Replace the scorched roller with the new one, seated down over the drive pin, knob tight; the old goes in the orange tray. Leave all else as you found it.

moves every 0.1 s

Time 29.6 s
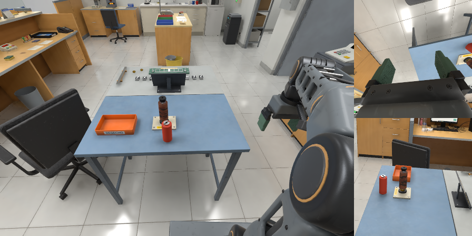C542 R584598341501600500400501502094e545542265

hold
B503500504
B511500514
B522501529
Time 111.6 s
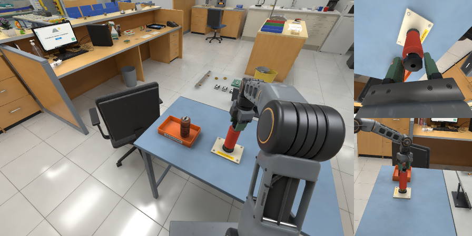C542 R568630374500600500520500402049e550552296

R500500500500445500460
R500500500500462500460
R500500500500480500460
R500500500500493500460
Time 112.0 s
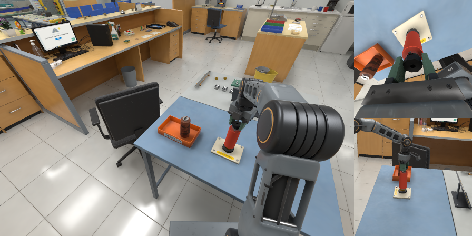C542 R568630374500600500568500427040e550552296

R500500500500498500490
R500500500500500500490
R500500500500500500490
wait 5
R500500500500522500500
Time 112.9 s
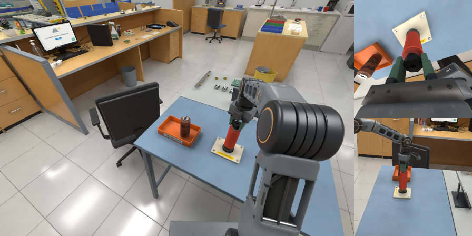C542 R568630374500600500571500430038e550552296

R500500500500544500500
R500500500500554500500
R500500500500554500500
R500500500500554500500
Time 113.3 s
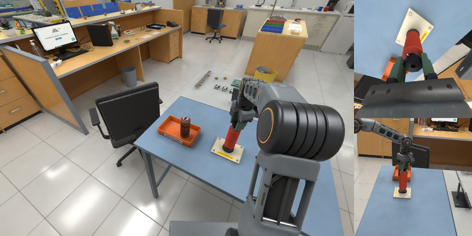C542 R568630374500600500510500400038e550552296

R500500500500555500500
R500500500500555500500
R500500501500554500500
R500500501499554500500
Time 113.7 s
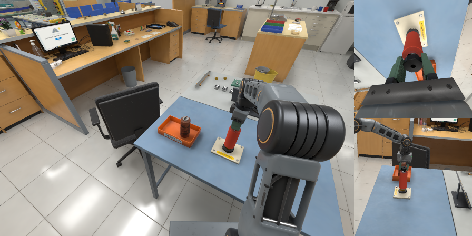C542 R568630374500600500436500423038e550552296

R500500501499554500500
R500500501499555500500
R500500501500555500500
R500500501500554500500
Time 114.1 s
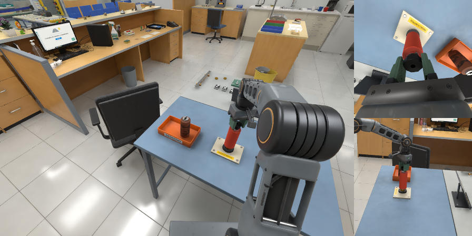C542 R568630374500600500402500481038e550552296

R501500501499554500500
R501500501499554500500
R501500501499554500500
R501500501499555500500
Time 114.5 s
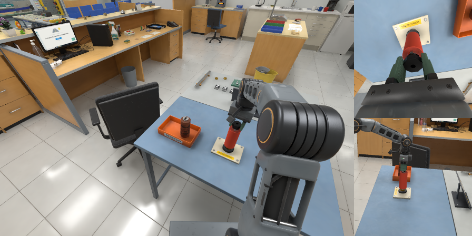C542 R568630374500600500423500563038e551552296

R501500501499555500500
R501500501499554500500
R501500501499554500500
R501500501499554500500
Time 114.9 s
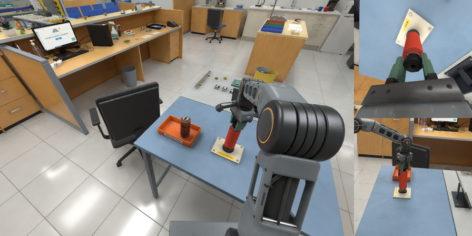C542 R568630374500600500490500600038e551552296

R501500500499555500500
R502500500499555500500
R501500500499554500500
R501500500499555501500
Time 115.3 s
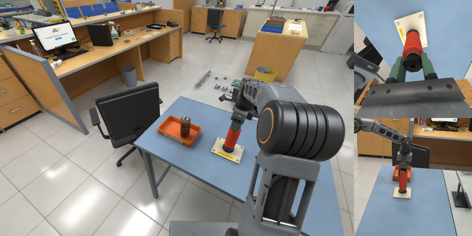C542 R568630374500600501556499583038e551552296

R501500500499554501500
R501500500499554501500
R501500500499551501511
R501500500499533501500
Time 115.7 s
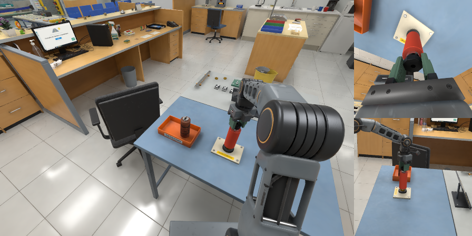C542 R568630374500600500599500511038e551552296

R501500500500513501500
hold
hold
hold
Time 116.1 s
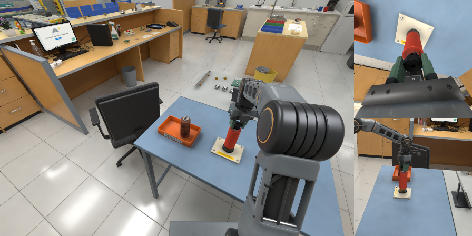C542 R568630374500600500600500499038e551552296

hold
hold
hold
hold
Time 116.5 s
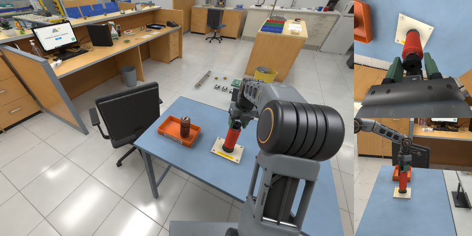C542 R568630374500600501600500500049e551552296

hold
hold
R500500499500476500500
R500500499500453500500
R500500500500443500500
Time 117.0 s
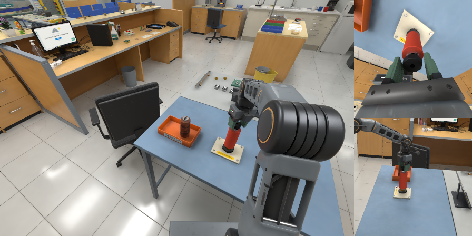C542 R568630374500600500595500532049e551552296

R500500501500443500500
R500500500500442500500
R500499500500442500500
R500500500501442500500
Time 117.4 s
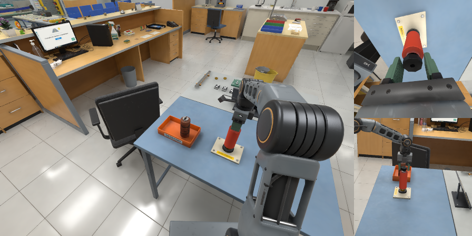C542 R568630374500600500540500592049e551552296

R500500500501443501500
R500500499500442500500
R500499500500441500500
R500500500500442500500
